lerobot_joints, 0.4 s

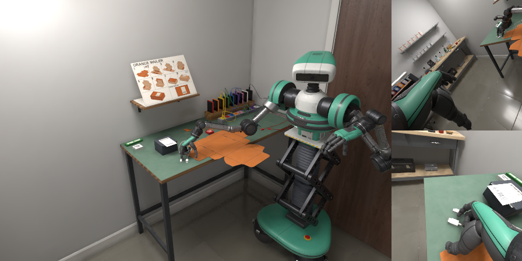R joints 46 14 20 64 10 -72 22, 653 -406 872, 14 41 -90, 79 -59 -14, 47, tips 15 4 123, 15 88 124, 6 44 74, -10 40 66, -22 40 60. L joints 7 48 45 132 85 -96 -6, 370 341 1129, 24 -13 -96, -84 46 -27, 96, tips 15 12 123, 21 -106 124, 4 -106 125, -13 -107 122, -28 -104 102. Torso joints 273. Base. Camera 1500 873 1763, -53 -74 -42, -80 59 -4
{"right_j1.pos": 45.5, "right_j2.pos": 13.6, "right_j3.pos": 19.9, "right_j4.pos": 64.1, "right_j5.pos": 9.9, "right_j6.pos": -72.3, "right_j7.pos": 21.8, "right_grip.pos": 49, "right_thumb_x.pos": 14.7, "right_thumb_y.pos": 4.3, "right_thumb_z.pos": 123.3, "right_index_x.pos": 14.8, "right_index_y.pos": 88.5, "right_index_z.pos": 124.3, "right_middle_x.pos": 6.5, "right_middle_y.pos": 43.5, "right_middle_z.pos": 74.3, "right_ring_x.pos": -9.8, "right_ring_y.pos": 40.0, "right_ring_z.pos": 66.5, "right_little_x.pos": -21.7, "right_little_y.pos": 39.5, "right_little_z.pos": 59.7, "left_j1.pos": 7.3, "left_j2.pos": 47.7, "left_j3.pos": 44.6, "left_j4.pos": 132.2, "left_j5.pos": 85.1, "left_j6.pos": -96.4, "left_j7.pos": -6.3, "left_grip.pos": 100, "left_thumb_x.pos": 15.1, "left_thumb_y.pos": 12.0, "left_thumb_z.pos": 123.1, "left_index_x.pos": 21.1, "left_index_y.pos": -105.7, "left_index_z.pos": 124.2, "left_middle_x.pos": 4.0, "left_middle_y.pos": -106.2, "left_middle_z.pos": 125.3, "left_ring_x.pos": -12.5, "left_ring_y.pos": -106.9, "left_ring_z.pos": 121.5, "left_little_x.pos": -28.1, "left_little_y.pos": -104.4, "left_little_z.pos": 102.2, "t1.pos": 272.6, "forward.pos": 0.0, "left.pos": 0.0, "turn_left.pos": 0.0}

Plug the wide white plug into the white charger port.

{"right_j1.pos": 48.9, "right_j2.pos": 14.8, "right_j3.pos": 19.6, "right_j4.pos": 58.2, "right_j5.pos": 10.0, "right_j6.pos": -69.8, "right_j7.pos": 20.8, "right_grip.pos": 48, "right_thumb_x.pos": 14.7, "right_thumb_y.pos": 5.2, "right_thumb_z.pos": 121.3, "right_index_x.pos": 14.9, "right_index_y.pos": 86.4, "right_index_z.pos": 119.4, "right_middle_x.pos": 6.5, "right_middle_y.pos": 43.1, "right_middle_z.pos": 74.4, "right_ring_x.pos": -9.8, "right_ring_y.pos": 40.0, "right_ring_z.pos": 66.4, "right_little_x.pos": -21.6, "right_little_y.pos": 39.5, "right_little_z.pos": 59.7, "left_j1.pos": 7.3, "left_j2.pos": 47.7, "left_j3.pos": 44.6, "left_j4.pos": 132.2, "left_j5.pos": 85.1, "left_j6.pos": -96.4, "left_j7.pos": -6.3, "left_grip.pos": 100, "left_thumb_x.pos": 15.0, "left_thumb_y.pos": 12.0, "left_thumb_z.pos": 123.1, "left_index_x.pos": 21.1, "left_index_y.pos": -105.7, "left_index_z.pos": 124.2, "left_middle_x.pos": 4.0, "left_middle_y.pos": -106.2, "left_middle_z.pos": 125.3, "left_ring_x.pos": -12.6, "left_ring_y.pos": -106.9, "left_ring_z.pos": 121.5, "left_little_x.pos": -28.2, "left_little_y.pos": -104.4, "left_little_z.pos": 102.2, "t1.pos": 272.6, "forward.pos": 0.0, "left.pos": 0.0, "turn_left.pos": 0.0}
